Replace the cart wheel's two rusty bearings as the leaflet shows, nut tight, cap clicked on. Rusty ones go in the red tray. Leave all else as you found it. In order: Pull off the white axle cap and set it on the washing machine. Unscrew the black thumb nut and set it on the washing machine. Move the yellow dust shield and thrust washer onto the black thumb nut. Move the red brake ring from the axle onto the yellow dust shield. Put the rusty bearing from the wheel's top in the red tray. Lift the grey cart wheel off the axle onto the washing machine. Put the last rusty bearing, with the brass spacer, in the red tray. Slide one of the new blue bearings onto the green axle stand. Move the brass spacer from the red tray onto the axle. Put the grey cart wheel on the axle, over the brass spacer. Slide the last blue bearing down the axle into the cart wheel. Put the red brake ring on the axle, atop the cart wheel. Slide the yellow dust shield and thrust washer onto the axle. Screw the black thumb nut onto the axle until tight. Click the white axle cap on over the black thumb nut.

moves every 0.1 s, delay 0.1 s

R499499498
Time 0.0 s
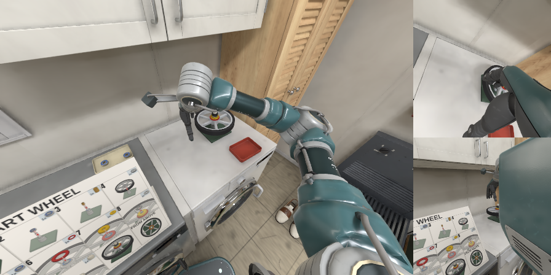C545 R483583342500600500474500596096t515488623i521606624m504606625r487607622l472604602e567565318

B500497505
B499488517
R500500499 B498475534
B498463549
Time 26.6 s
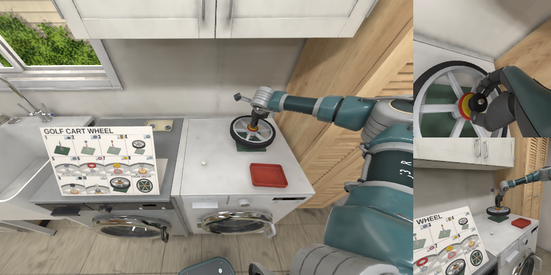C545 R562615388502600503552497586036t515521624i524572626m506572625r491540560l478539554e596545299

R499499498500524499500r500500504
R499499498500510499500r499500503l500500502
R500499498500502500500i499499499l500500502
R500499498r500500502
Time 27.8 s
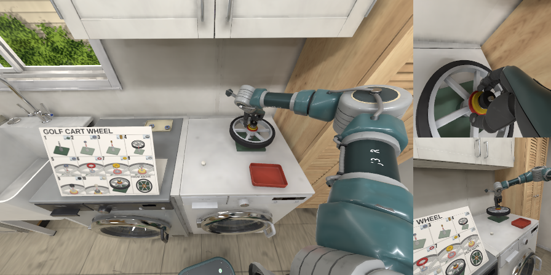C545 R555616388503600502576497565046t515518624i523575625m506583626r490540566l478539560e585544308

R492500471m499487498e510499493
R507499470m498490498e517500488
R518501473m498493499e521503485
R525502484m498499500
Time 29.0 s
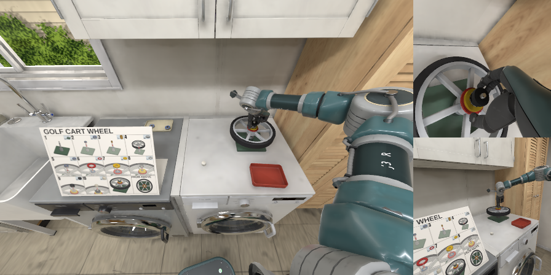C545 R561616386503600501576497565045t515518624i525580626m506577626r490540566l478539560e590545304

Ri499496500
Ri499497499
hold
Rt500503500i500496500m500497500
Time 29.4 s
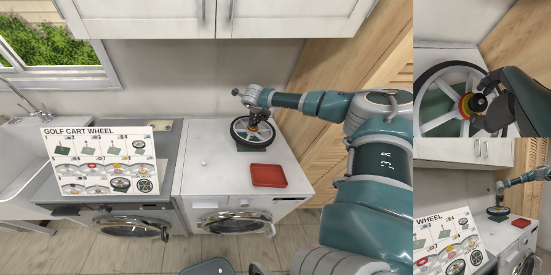C545 R563615387502600502576497565043t515518624i524576626m506575625r490540566l478539560e590545305

Rt500505500i500495500m500495500
Ri500495500m500495500
Rt500504500i500494500m500495500
R499499498500499500500t500504500i500495500m500495500
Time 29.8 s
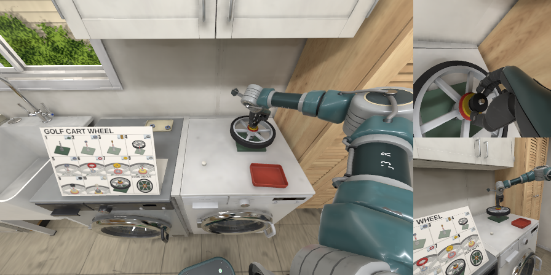C545 R563615387502600502576497565034t515522624i524571625m506571625r490540566l478539560e590545305

Rt500504500i500498500m500499500
R499499498500498500500t500503499i499498499m500498499
R499499498500491500500t500508498i499495499m500496498r500500498l500500498
R499499499500482500500t500512497i499492498m499493497r500500497l501500497
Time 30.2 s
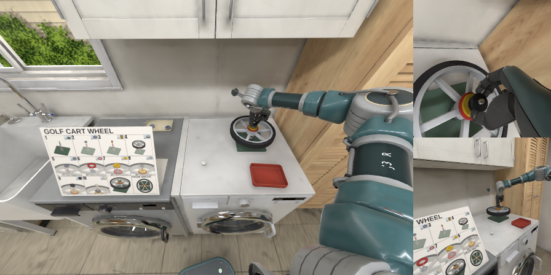C545 R562615387502600502575497566030t515524625i524569626m507569626r490540566l478539560e590545304

R500499498500469500500t501513497i499492498m499492498
R500499498500459500500t501514497i499492498r500500497l501501497
R500499498500453500500r500500497
R500499498500455500500r500500497l500500498e520506479
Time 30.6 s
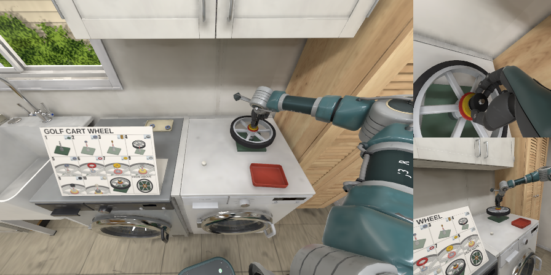C545 R563615387502600502544498590027t516525624i524567625m506568625r490540563l479539557e598546298

R500496498501471500500t500513497r500500497l500500498
R500494499501488500500
Rr500501497l500501498
R499498499
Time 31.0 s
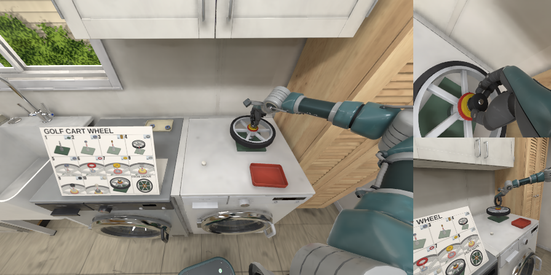C545 R563614388501600503503497600027t516525624i524567625m506568625r491540559l479540554e603547292

hold
Rr499501499l500501498
R499497498
R499485498t499512497i499494499r499501499
R497472496500501500500r500501499
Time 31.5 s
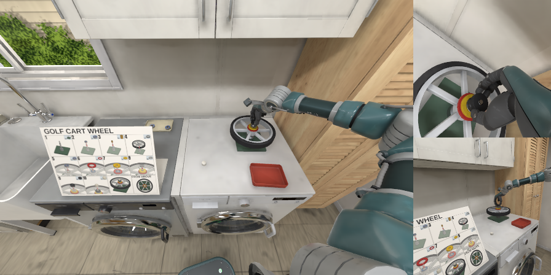C545 R563613388501600503503497600027t516525624i524567625m506568625r490541557l478541551e604547292

R488470488500506500500t499511498m501494498r500502499
R477480477500513500500
R465499466500520500500e493492507
R457515460500524500500
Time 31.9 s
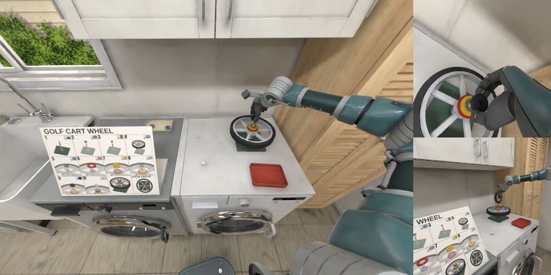C545 R558604383501600503511497599028t515524624i524566625m506568625r490543556l478542551e604545291

R453525456500526500500
R453527456499527500500
R454528456499528500500
R456529457500528499500e455501537
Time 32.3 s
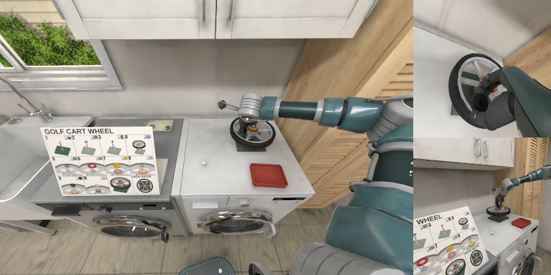C545 R541612367501600503545497589028t515524625i524566625m507568625r490543556l478542551e596543299

R464532464500525499500e455505533
R472532472500521500500
R482531481499514500500
R487528486
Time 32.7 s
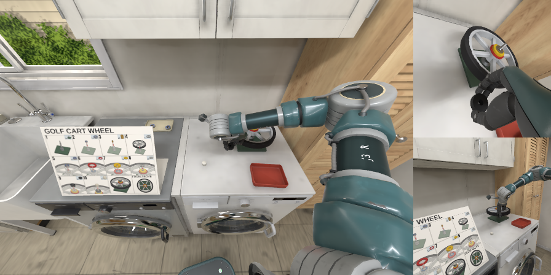C545 R527624353503600503573496569028t515524625i524566625m507568625r490543556l478542551e580545312

R492527490t501511497i499495499
R493527493
R496528495
R497528497
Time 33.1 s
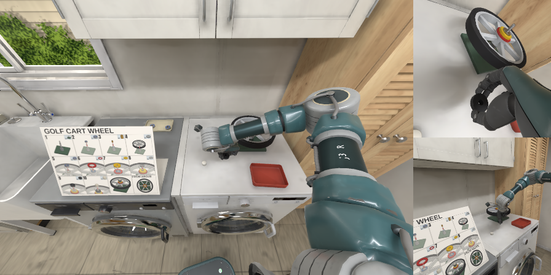C545 R523635349503600501576497565028t515525624i524567626m507568625r490543556l478542551e573551316

R499527498
R499523499
R499514498
hold
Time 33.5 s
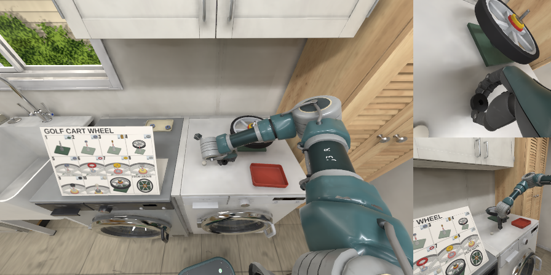C545 R522646348503600501576497565028t515525624i524567626m507568625r490543556l478542551e570557317

hold
R500501499
R500503499
hold
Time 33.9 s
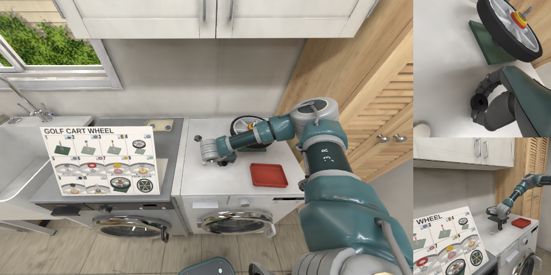C545 R522648349503600502576497565028t515524624i524566626m507568625r490543556l478542551e570558317

hold
R499501499t501506499i499498499m500497499
R499499499t500500501i500500501m500499500
Rt500499500i500501500m500501500
R499497498t500498500i500501500m500502500
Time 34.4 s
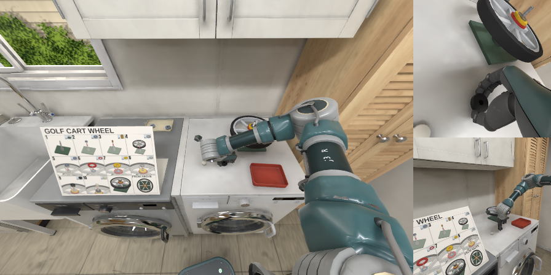C545 R522648349503600501576497565029t515524624i524567626m507568625r490543556l478542551e570558317

R499487498i500502500m500502500
R500474499t500498500i500503500m500503500
R502462501t500492500i500510500m500508500r500498504l500499503
R504458503i500511500m500509500r500499503
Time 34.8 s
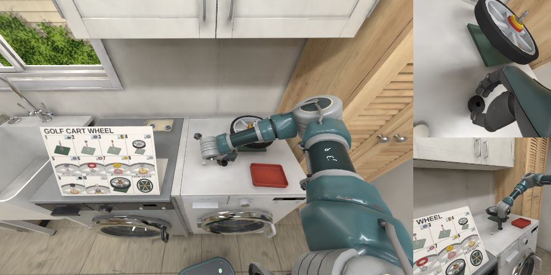C545 R522643348503600502576497565033t515522624i524569626m507571626r490543556l478542551e572555317

R508457508r500498507l501498506e515476491
R513459513r500500504l500499503
R522460521r500500504
R530463528r500500502l500500502
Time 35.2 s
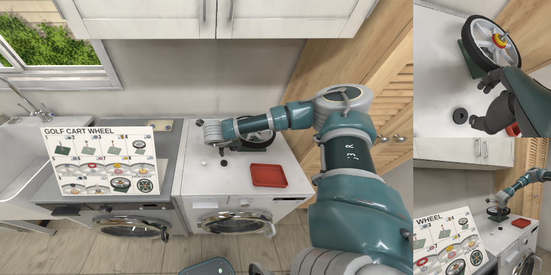C545 R525626352503600502576497565050t515514624i524580626m507580626r490541562l478539556e578546313

R536468534i500500499r500500502
R539472538
R541475539r500499501l501500502
R541476539r500499501
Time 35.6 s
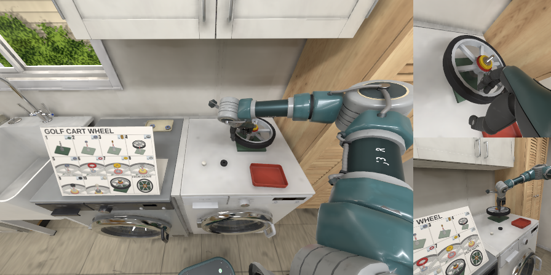C545 R539613365502600501576497565051t515514624i524580625m507580626r490541565l478539558e587542307

R540476538
R538479536r500500501e504494495
R531489529e501499499
R523501522e499502501
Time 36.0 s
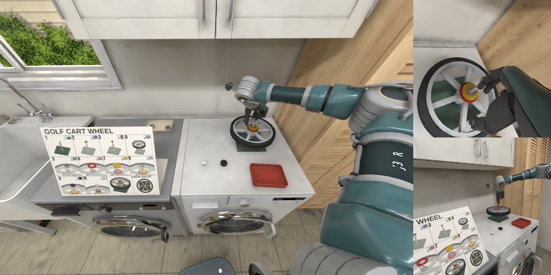C545 R556604381502600501576498565051t515514624i524580625m507580626r490540566l479539559e591541303

R513515512e498509504
R505524505e498511504
R500528500e498512504
R499528498e497509504
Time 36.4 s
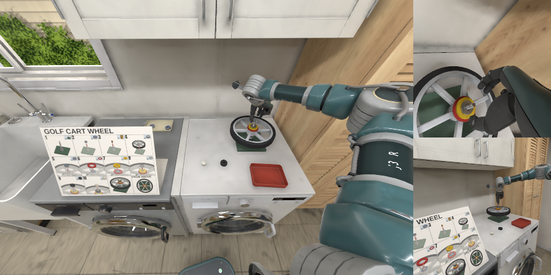C545 R563608388503600501576497565051t515514624i524580625m507580626r490541566l479539560e590543304

R499527498
R499523498
R500514498
hold
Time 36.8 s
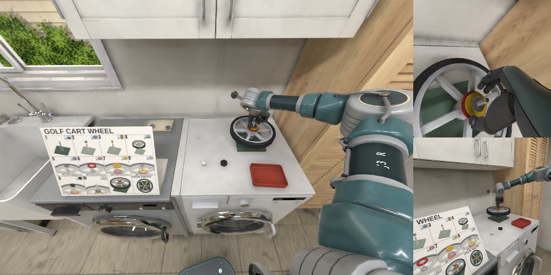C545 R563619388503600501576497565051t515514624i524580625m507580626r490541566l479539560e589546306

hold
hold
Ri500498500m500497499
Ri500495500m500494499
Rm500495500
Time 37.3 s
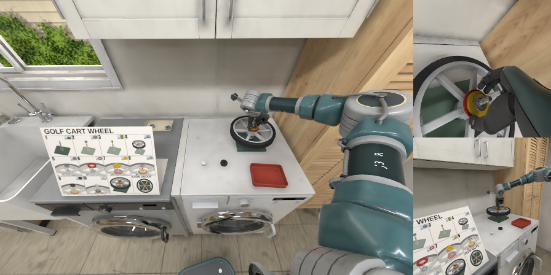C545 R563621388503600501576497565051t515514624i524580625m507579625r490541566l479539560e589547306

Ri500495500m500496500
Ri500496500m500499500
Ri500496500m500501500
Ri500496500
